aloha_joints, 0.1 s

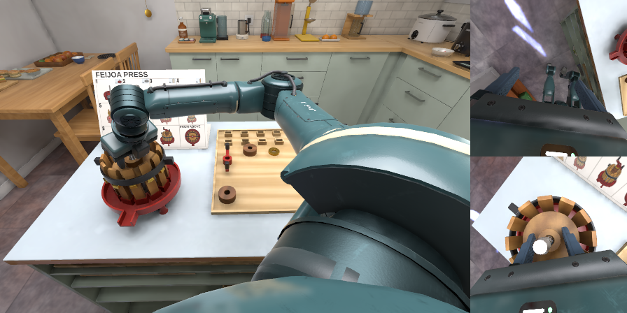R joints 83 47 -83 105 61 -76 57, 554 -192 157, 49 3 -87, 6 -100 0, 51. L joints 133 48 -109 102 -60 98 -128, 413 225 341, 0 0 -100, 0 -100 0, 110. Torso joints 375. Base. Head -50 41. Camera 84 -64 511, 49 -58 -66, -76 -65 0
[2.326, 0.837, -1.903, 1.787, -1.041, 1.711, -2.239, 1.00, 1.441, 0.816, -1.443, 1.833, 1.067, -1.331, 0.988, 0.47, 0.375, 0.000, 0.000, 0.000, -0.869, 0.717]

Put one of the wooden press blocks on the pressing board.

[2.327, 0.837, -1.903, 1.788, -1.041, 1.711, -2.238, 1.00, 1.454, 0.826, -1.434, 1.857, 1.080, -1.351, 0.993, 0.66, 0.375, 0.000, 0.000, 0.000, -0.867, 0.717]
